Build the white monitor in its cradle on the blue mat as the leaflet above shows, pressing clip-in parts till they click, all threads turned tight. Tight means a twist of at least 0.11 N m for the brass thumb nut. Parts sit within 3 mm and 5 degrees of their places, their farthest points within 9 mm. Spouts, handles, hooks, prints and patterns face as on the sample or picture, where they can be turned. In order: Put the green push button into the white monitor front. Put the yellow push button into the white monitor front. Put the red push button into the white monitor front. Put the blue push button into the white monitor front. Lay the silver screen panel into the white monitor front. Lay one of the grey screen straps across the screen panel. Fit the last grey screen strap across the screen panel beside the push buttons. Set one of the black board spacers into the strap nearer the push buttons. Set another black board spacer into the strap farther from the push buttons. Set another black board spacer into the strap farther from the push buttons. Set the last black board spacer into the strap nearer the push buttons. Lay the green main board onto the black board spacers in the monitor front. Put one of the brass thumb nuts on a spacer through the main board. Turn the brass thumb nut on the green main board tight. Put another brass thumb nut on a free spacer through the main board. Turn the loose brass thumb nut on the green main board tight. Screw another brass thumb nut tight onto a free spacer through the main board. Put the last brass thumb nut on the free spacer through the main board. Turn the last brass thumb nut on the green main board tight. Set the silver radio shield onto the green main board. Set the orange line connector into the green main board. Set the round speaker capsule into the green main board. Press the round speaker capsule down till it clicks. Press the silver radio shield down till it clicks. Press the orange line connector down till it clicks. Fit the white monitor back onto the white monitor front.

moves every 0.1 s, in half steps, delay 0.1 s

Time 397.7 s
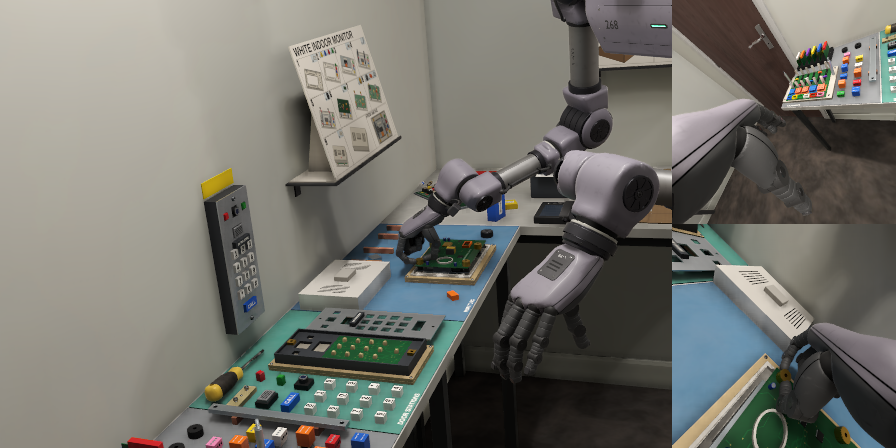C518 R530673690499600500402499520004t511532608i522558609m505545563r488542556l472540551e631604702 L551625478500600500593500536096t515512623i526395624m505394625r484394622l460398603e639593530

hold
R500502500500498498500t507515493i499486492r500501500
R500502500500492498500t503506498i500494497
R500502500502476500500t500499500i500501500r500499500
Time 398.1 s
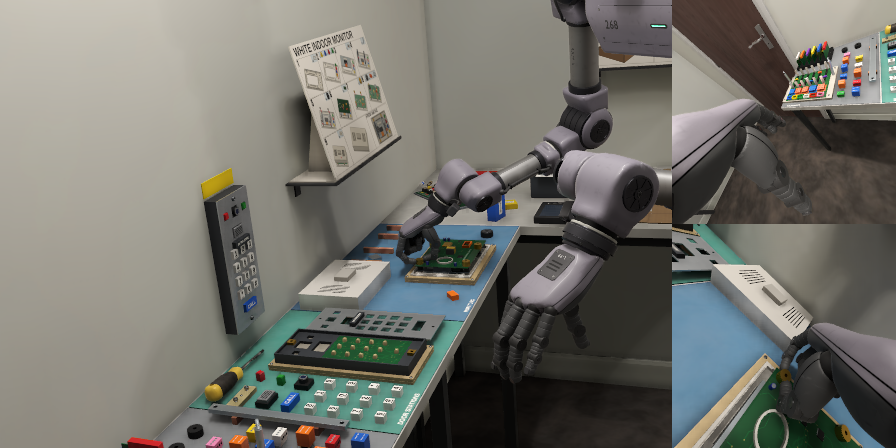C518 R530673690500600500402500518004t511532608i522558609m505545563r488543556l472540551e631604703 L551625478500600500593500536096t515512623i526395624m505394625r484394622l460398603e639593530

R500502500502456500500r500499500
R500502500500430500500t500499500
R498500500500412498500t500499500i500501500
R498500500500402500500t499497500i500503500
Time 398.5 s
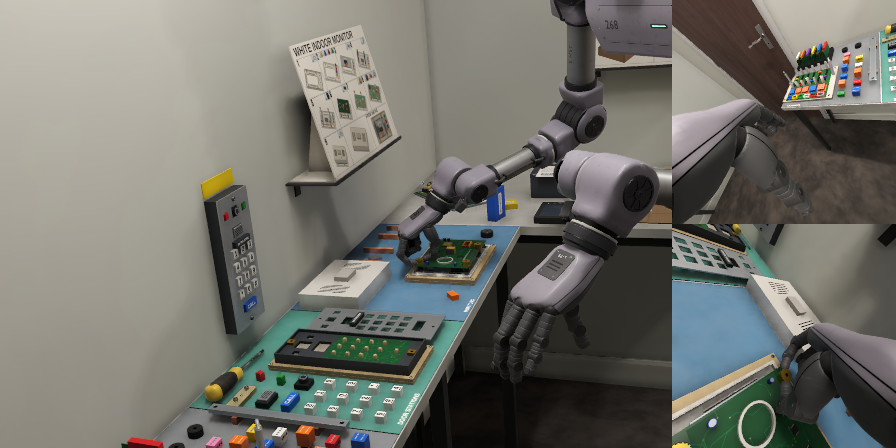C518 R529673690500600501404501472006t512531608i522559609m505545563r488542556l472540551e628601713 L551625478500600500593500536096t515512623i526395624m505394625r484394622l460398603e639593530

R498500498498400500500t499494500i500505500
R500500496498412498500t500494500i501505500
R500498496498426498500i500505501
R500498496498454500500t500499501i500502501
